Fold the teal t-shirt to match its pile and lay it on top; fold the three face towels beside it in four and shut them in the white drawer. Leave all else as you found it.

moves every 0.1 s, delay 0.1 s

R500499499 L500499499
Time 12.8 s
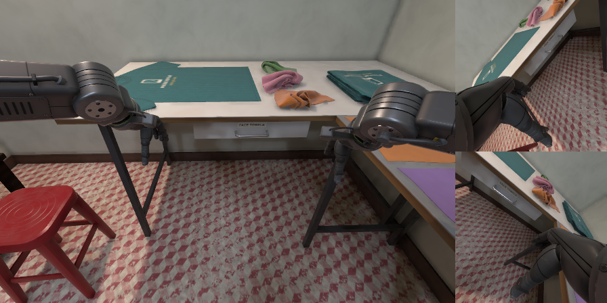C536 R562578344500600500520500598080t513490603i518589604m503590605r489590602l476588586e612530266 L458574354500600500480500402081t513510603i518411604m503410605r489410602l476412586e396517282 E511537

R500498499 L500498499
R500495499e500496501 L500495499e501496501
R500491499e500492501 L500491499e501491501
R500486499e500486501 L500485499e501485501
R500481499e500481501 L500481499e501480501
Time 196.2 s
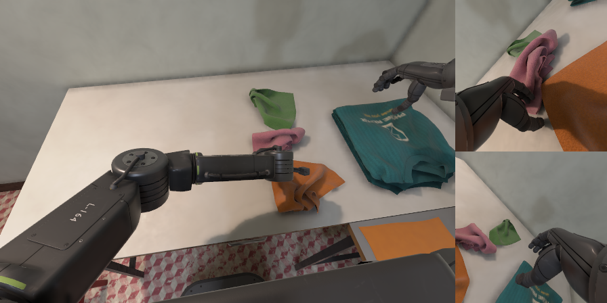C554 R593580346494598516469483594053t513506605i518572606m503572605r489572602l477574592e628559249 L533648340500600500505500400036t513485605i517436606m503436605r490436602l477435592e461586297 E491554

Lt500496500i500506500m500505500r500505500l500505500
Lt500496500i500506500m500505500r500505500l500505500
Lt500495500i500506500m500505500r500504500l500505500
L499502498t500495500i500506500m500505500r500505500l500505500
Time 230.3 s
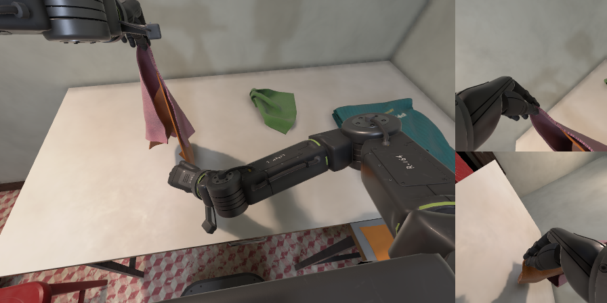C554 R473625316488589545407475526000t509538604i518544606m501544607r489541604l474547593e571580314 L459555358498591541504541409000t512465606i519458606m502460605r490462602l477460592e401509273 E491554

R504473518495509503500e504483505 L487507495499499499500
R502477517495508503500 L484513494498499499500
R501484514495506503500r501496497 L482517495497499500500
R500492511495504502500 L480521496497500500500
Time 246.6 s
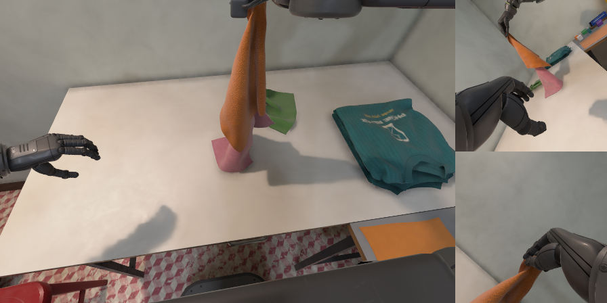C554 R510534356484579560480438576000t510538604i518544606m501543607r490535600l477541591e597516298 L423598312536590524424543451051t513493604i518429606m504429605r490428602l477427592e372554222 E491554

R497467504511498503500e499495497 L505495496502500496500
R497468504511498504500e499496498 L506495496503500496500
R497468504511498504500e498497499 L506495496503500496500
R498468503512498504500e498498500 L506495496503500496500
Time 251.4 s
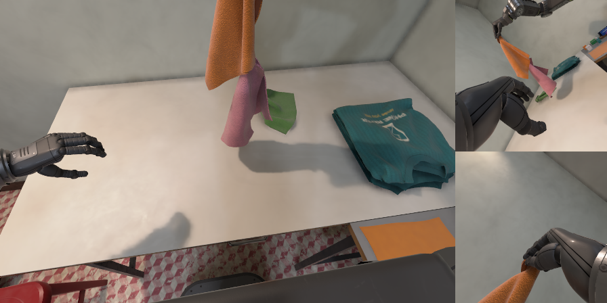C554 R506503361473550582484413548000t510538604i518543606m501543607r490535600l477541591e596514298 L431593311546583532430556455051t513493604i518429606m504429605r490428602l477427592e373555219 E491554

L550499505502497508500
L551499506503497508500
L546498505503498507500
L540497504503499505500
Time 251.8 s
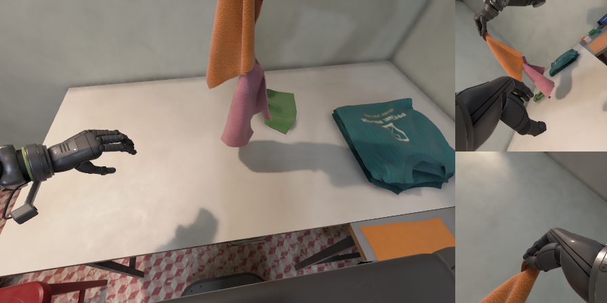C554 R506503361473550582484413548000t510538604i518543606m501543607r490535600l477541591e595514298 L446594313537586534427550454051t513493604i518429606m504429605r490428602l477427592e372552228 E491554

L535497503503499505500e502488535
L535498502503499505500
L539499503503499505500
L542498505504498506500
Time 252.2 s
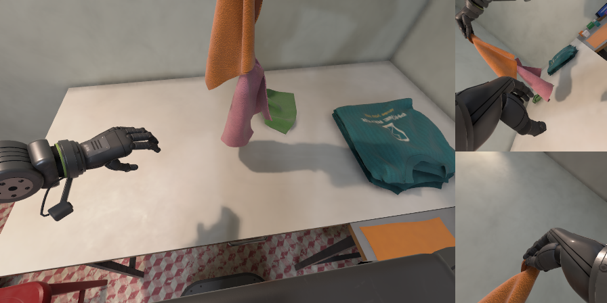C554 R506503361473550582484413548000t510538604i518543606m501543607r490535600l477541591e595514298 L458594314530588537424546454051t513493604i518429606m504429605r490428602l477427592e372548239 E491554

L546498508505498506500
L549497509506497506500
L550497509506497507500
L551497508506497507500
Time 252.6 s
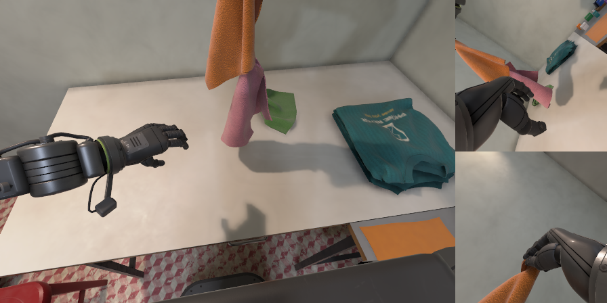C554 R506503361473550582484414548000t510538604i518543606m501543607r490535600l477541591e595514298 L473593317523588541421541455051t513493604i518429606m504429605r490428602l477427592e376552256 E491554

L550498507506498507500e538509562
L550498507506498507500e544506560
L550499507506498507500e549503557
L549499508506498508500
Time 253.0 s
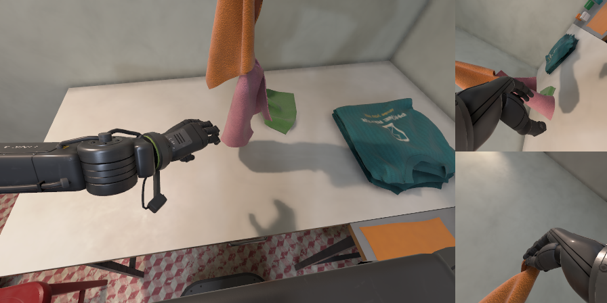C554 R506503361473550582484414548000t510538604i518543606m501543607r490535600l477541591e595514297 L490593320514587547419537455051t513493604i518429606m504429605r490428602l477427592e388555277 E491554

L549500509506499508500
L548501510507499508500
L547502513507499508500
L546504516507499507500
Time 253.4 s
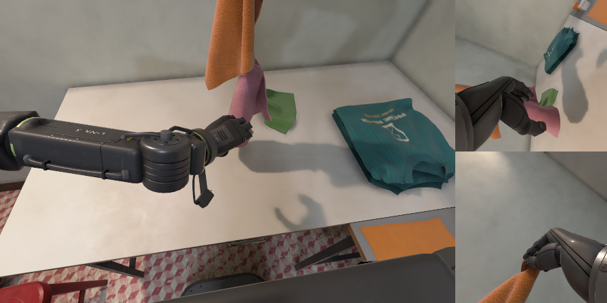C554 R506503361473550582484414548000t510538604i518543606m501543607r490535600l477541591e595514297 L506594324505584553416533456051t513493604i518429606m504429605r490428602l477427592e407556294 E491554

L545505520508499507500e554498524
L544506523508499507500
L543507525508499508500
L541507525508499507500
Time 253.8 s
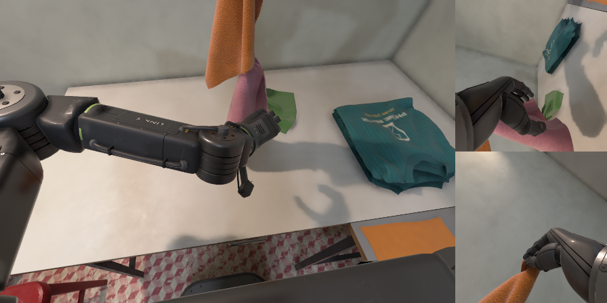C554 R506503361473550582484414548000t510538604i518543606m501543607r490535600l477541591e595513297 L521594331497580560414529458051t513493604i518429606m504429605r490428602l477427592e426555303 E491554

L534507521507500506500
L524505516506500504500
L513503509
L504501504502500501500
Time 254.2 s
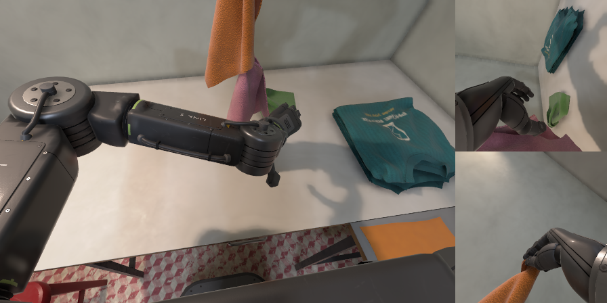C554 R506502361473550582484413548000t510538604i518543606m501543607r490535600l477541591e595513297 L532596339491575566413526459051t513493604i518429606m504429605r490428602l477427592e440556306 E491554

hold
hold
hold
hold
hold
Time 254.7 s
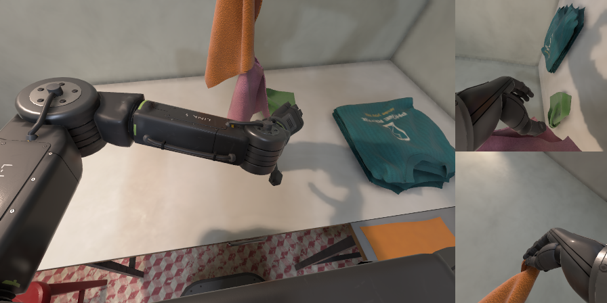C554 R506502361473550582484413548000t510538604i518543606m501543607r490535600l477541591e595513297 L533597339491574567412526459051t513493604i518429606m504429605r490428602l477427592e442556306 E491554

hold
L497500498
hold
hold
hold
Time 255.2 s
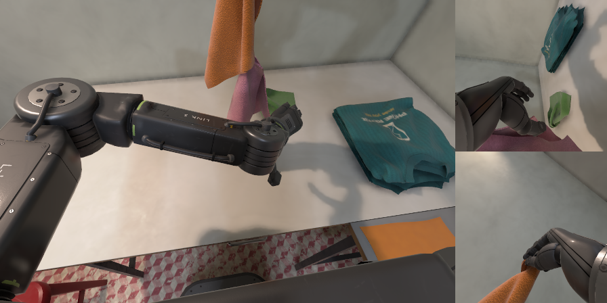C554 R506502361473550582484413548000t510538604i518543606m501543607r490535600l477541591e595513297 L533597339491574567412526459051t513493604i518429606m504429605r490428602l477427592e442557306 E491554

L499499499
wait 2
L498499502
L497499505
L495499509
L493499512e493497499
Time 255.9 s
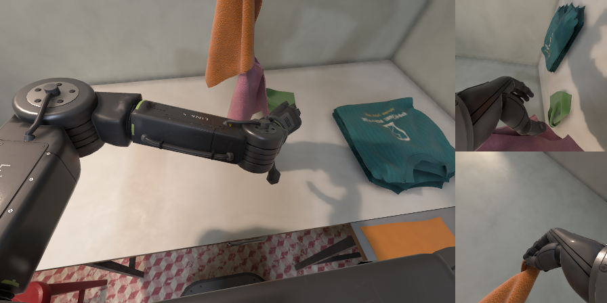C554 R506502361473550582484413548000t510538604i518543606m501543607r490535600l477541591e595513297 L532597341491574567412526459051t513493604i518429606m504429605r490428602l477427592e441556306 E491554

L493499514e493496499
L492500515e493497499
L492500515e495497500
L492500516
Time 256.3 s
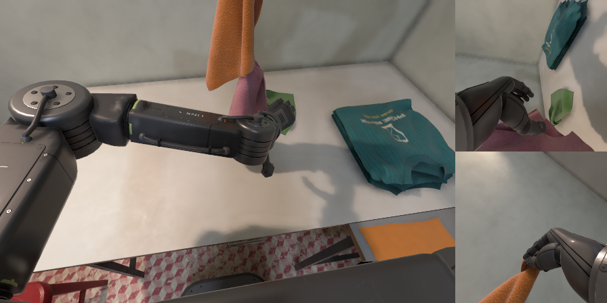C554 R506504361473550582484413548000t510538604i518543606m501543607r490535600l477541591e595514297 L530599346491574567412526459051t513493604i518429606m504429605r490428602l477427592e439557306 E491554

L493499516
L493499515
L493499513
L494499509
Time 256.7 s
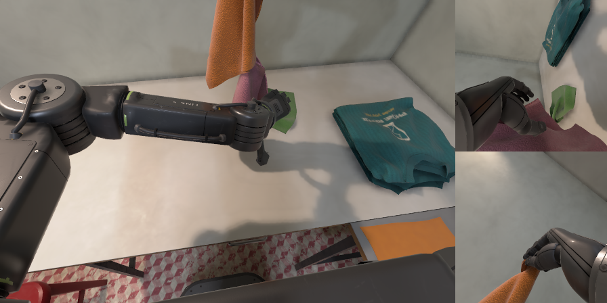C554 R506502361473550582484413548000t510538604i518543606m501543607r490535600l477541591e595513297 L528597351491574567412526459051t513493604i518429606m504429605r490428602l477427592e438555306 E491554

L496499505
hold
hold
hold
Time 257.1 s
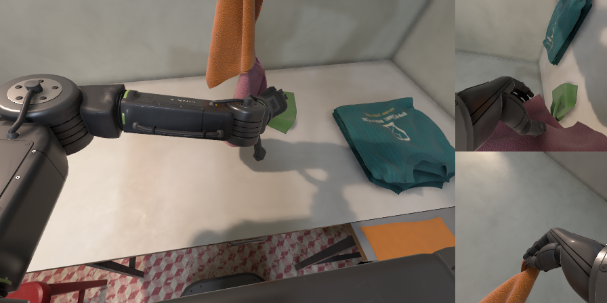C554 R506502361473550582484413548000t510538604i518543606m501543607r490535600l477541591e595513297 L527597353491574567412526459051t513493604i518429606m504429605r490428602l477427592e437555306 E491554

Lt500496500i500502500m500503500r500503500l500503500
Lt500494500i500504500m500505500r500505500l500505500
Lt500494500i500504500r500505500l500505500
Lt500495500i500505500m500505500r500505500l500505500
Lt500496500i500505500m500505500r500505500l500505500
Lt500496500i500505500m500505500r500505500l500505500
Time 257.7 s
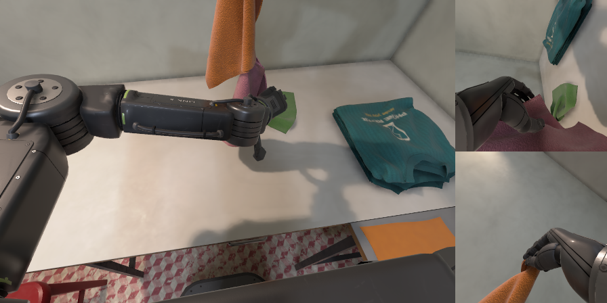C554 R506502361473550582484413548000t510538604i518543606m501543607r490535600l477541591e595513297 L527597353491574567412526459040t513486604i518433606m504434605r490434602l477433592e437555306 E491554

Lt500497500i500506500m500505500r500505500l500505500
Lt500497500i500506500m500505500r500505500l500505500
Lt500497500i500506500m500505500r500505500l500505500
Lt500496500i500506500m500505500r500505500l500505500
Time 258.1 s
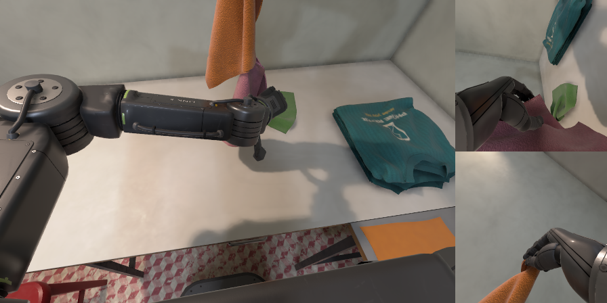C554 R506502361473550582484413548000t510538604i518543606m501543607r490535600l477541591e595513297 L527597353491574567412526459030t513482604i517440606m504441605r490440602l477440592e437555306 E491554

Li500506500m500505500r500505500l500505500
Lt500496500i500506500m500505500r500505500l500505500
Lt500496500i500506500m500505500r500505500l500506500
Lt500496500i500506500m500505500r500505500l500506500
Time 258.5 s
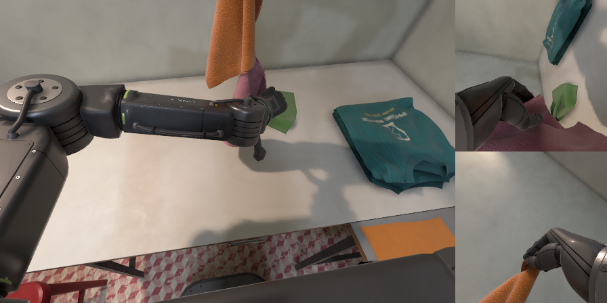C554 R506502361473550582484413548000t510538604i518543606m501543607r490535600l477541591e595513297 L527597353491574567412526459019t513479604i517448606m504447605r490447602l477446592e437555306 E491554

Lt499496500i500506500m500505500r500505500l500506500
Lt499496500i500507500m500505500r500505500l501506500
Lt500495500i500507499m500505500r500505500l501506500
Lt500495500i500507498m500505500r500505500l500506500
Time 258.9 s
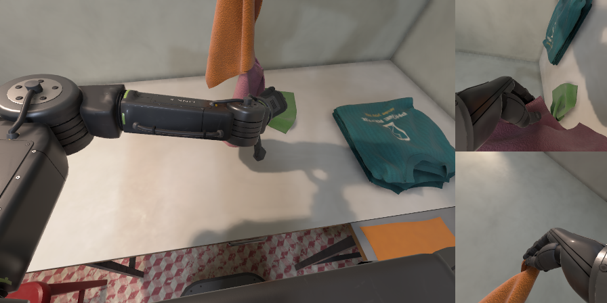C554 R506502361473550582484413548000t510538604i518543606m501543607r490535600l477541591e595513297 L527597353491574567412526459007t512474604i518455606m504453605r490453602l476453592e437555306 E491554

Lt500495500m500505500r500505500l500505500
Lt500494500m500505500r500505500
Lt500493499m500505499r500504500
Lt501492498i499502499m500503498
